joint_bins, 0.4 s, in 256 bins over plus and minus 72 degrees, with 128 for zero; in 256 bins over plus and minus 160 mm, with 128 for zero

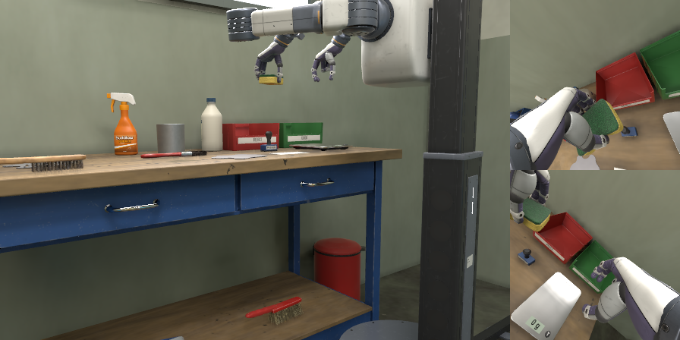R joints 131 51 -117 133 -106 71 -95, 458 -168 1191, 0 0 -100, 100 -2 0, 54, tips 15 12 124, 24 82 125, 7 82 125, -10 40 66, -22 39 59. L joints 90 26 -78 108 56 -101 85, 551 53 1176, 0 0 -100, -98 -18 0, 48, tips 16 -11 125, 21 -75 126, 4 -74 125, -13 -71 122, -28 -71 109. Torso joints 801. Base. Camera -546 1259 1009, 70 -71 -11, -71 -70 -1

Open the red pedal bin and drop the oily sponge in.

128 128 128 128 128 128 128 145 128 128 128 128 128 128 128 128 128 128 128 128 128 128 128 128 128 128 128 128 128 128 88 128 128 128 128 128 128 128 128 128 128 128 128 128 128 128 128 110 29 135
